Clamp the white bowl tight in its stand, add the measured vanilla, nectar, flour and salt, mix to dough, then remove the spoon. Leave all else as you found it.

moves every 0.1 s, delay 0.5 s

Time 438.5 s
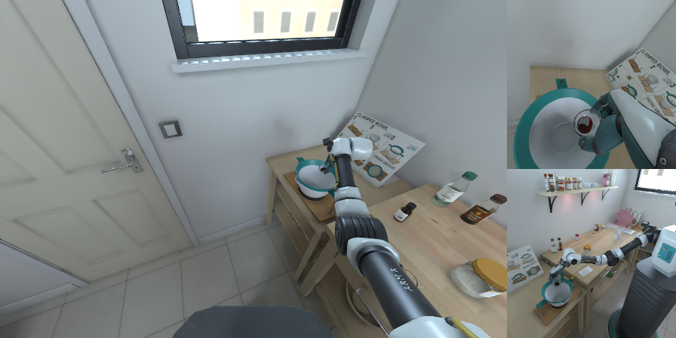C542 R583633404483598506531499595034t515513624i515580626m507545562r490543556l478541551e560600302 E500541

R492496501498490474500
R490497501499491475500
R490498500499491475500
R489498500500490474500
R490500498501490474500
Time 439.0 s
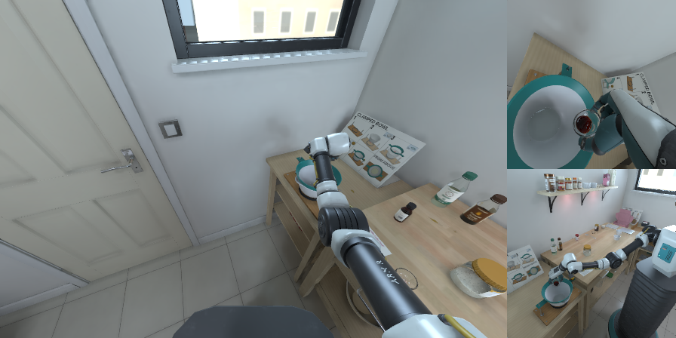C542 R583633405527596497514500599034t515513624i515580626m507545562r490543556l478541551e550598306 E500541

R490501498502490474500
R491501497503490474500
R491502497504490475500t499513498i502487498
R491503497505490475500
R491503497505491475500
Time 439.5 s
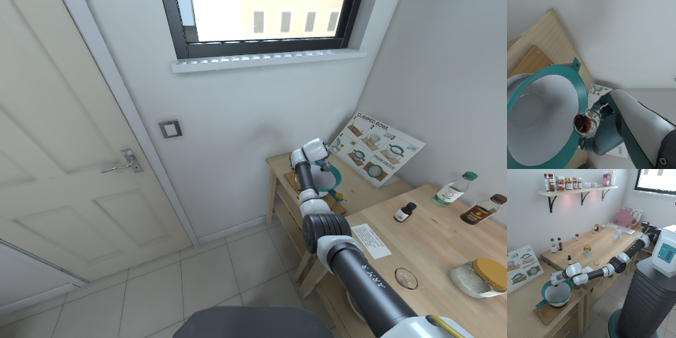C542 R580631406566575502497500600034t515513624i515580626m507545562r490543556l478541551e541603303 E500541

R493504496506491477500
R494504496506491479500
R496503496505493482500
R496502497504495486500t502513499
R497501497503496491500
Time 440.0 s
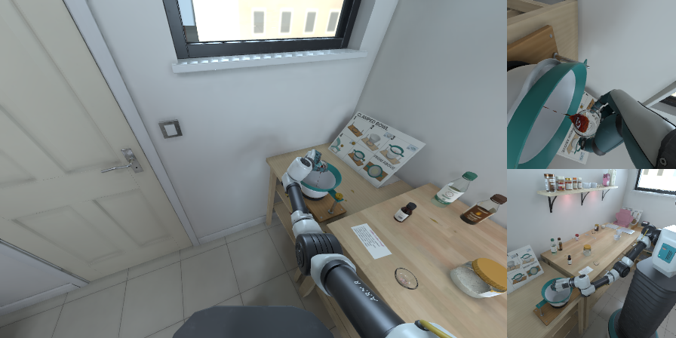C542 R577632406590538520479499598034t514513624i515580625m507545562r490543556l478541551e538613295 E500541

R498499498502497494500
hold
R499498499
hold
hold
